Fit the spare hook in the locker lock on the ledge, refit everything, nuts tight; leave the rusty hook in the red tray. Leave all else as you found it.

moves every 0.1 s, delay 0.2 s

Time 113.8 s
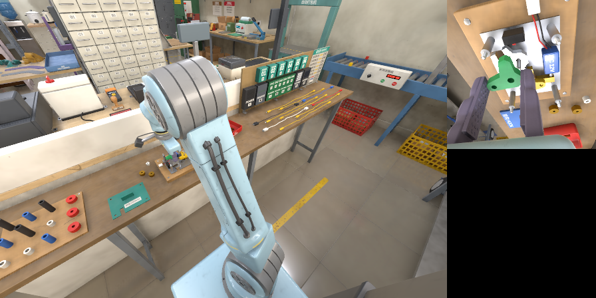C543 R444619373500600500439500579035e482530312

hold
hold
hold
hold
R499500500500501500500
R499501500
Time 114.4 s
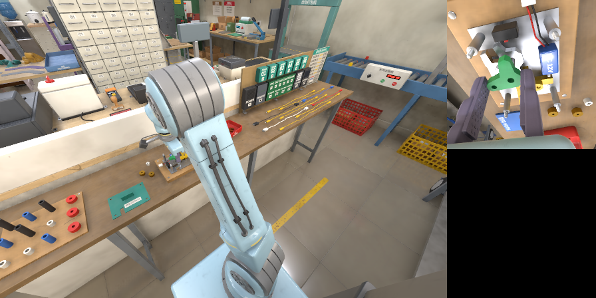C543 R445621374500600500439500579035e482531313

R499503500
R500504500
R500505500
R500505500
R500505500
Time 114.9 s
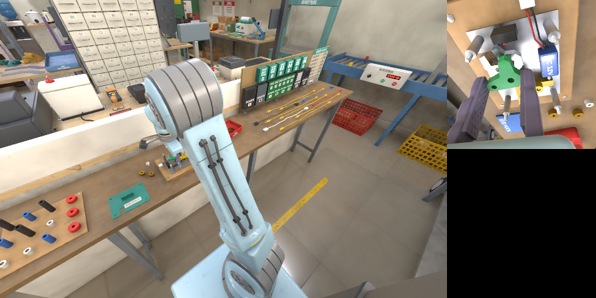C543 R445623374500600500440500580035e481531314

R500506500
R500508500
R500506500
R500504500
R500505500
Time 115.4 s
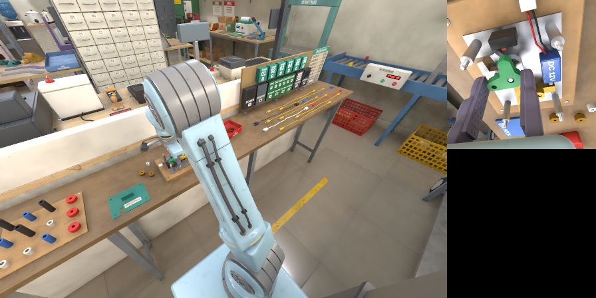C543 R445626374500600500440500580035e480532315

R500505500
R500504500
R500502500
R500501500
hold
